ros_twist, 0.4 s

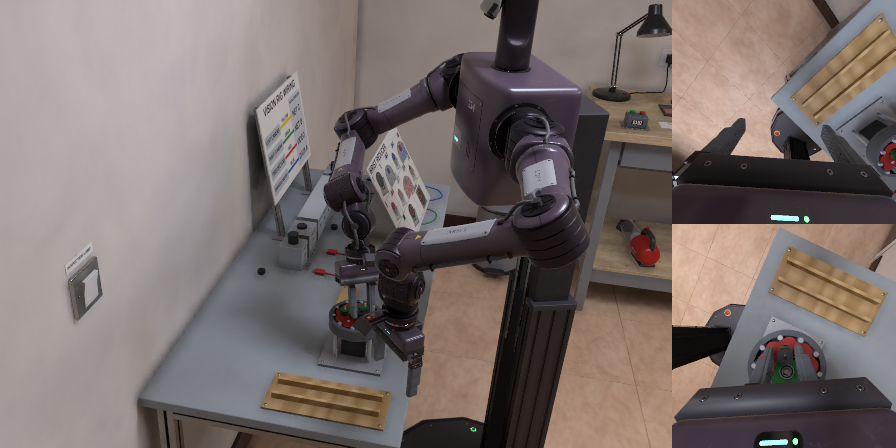R 352 73 142, -4 28 -96, 99 17 1, 29. L 328 322 170, -1 -1 -100, 36 -93 0, 109. Base. Camera 607 1370 1069, -13 -87 -47, -99 13 3

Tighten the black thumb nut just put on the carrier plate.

right_twist: {linear: {x: 0.000, y: -0.004, z: -0.004}, angular: {x: -0.56, y: -0.09, z: 0.00}}
right_gripper: {position: 0.029}
left_twist: {linear: {x: 0.000, y: 0.000, z: 0.000}, angular: {x: 0.00, y: 0.00, z: 0.00}}
left_gripper: {position: 0.109}
cmd_vel: {linear: {x: 0.000, y: 0.000}, angular: {z: 0.000}}
